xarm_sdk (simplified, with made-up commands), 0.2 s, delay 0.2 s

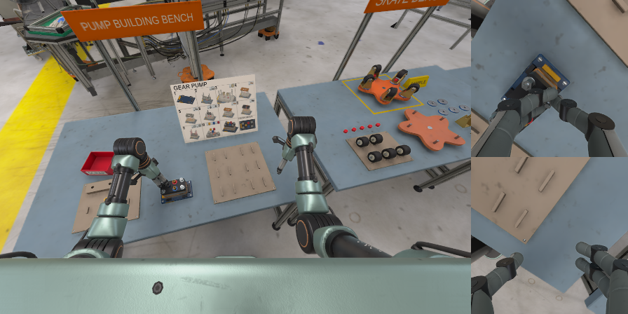R 523 -213 122, 0 0 -100, 81 -59 0, 69, tips 0 -44 146, 12 43 147, -12 43 146. L 453 325 82, -6 -8 -99, 59 80 -10, 0, tips 0 10 145, 12 2 144, -12 -12 147. Base. Head 0 56. Camera 124 1 777, 55 0 -83, 0 -100 0
right.set_servo_cartesian([522.7, -212.7, 121.6, 180.0, -0.3, 54.2])
right.set_gripper_position(467)
right.move_thumb(0.0, -43.8, 145.8)
right.move_index(11.5, 42.5, 146.5)
right.move_middle(-11.5, 42.5, 146.4)
left.set_servo_cartesian([453.4, 324.9, 81.8, -174.1, 0.2, 143.9])
left.set_gripper_position(0)
left.move_thumb(0.0, 9.7, 144.7)
left.move_index(11.5, 2.3, 144.0)
left.move_middle(-11.5, -12.3, 147.0)
base.move(0.0, 0.0, 0.0)
head.move(-0.1, 56.2)

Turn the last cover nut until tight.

right.set_servo_cartesian([523.1, -212.7, 121.4, 180.0, -0.3, 54.2])
right.move_thumb(0.0, -43.8, 145.9)
right.move_index(11.5, 42.9, 146.5)
right.move_middle(-11.5, 42.9, 146.4)
left.set_servo_cartesian([454.3, 324.3, 92.5, -174.2, 0.2, 143.8])
left.set_gripper_position(69)
left.move_thumb(0.0, 14.6, 144.7)
left.move_index(11.5, -10.8, 145.2)
left.move_middle(-11.5, -17.0, 146.6)
base.move(0.0, -0.1, 0.0)
head.move(0.1, 56.2)
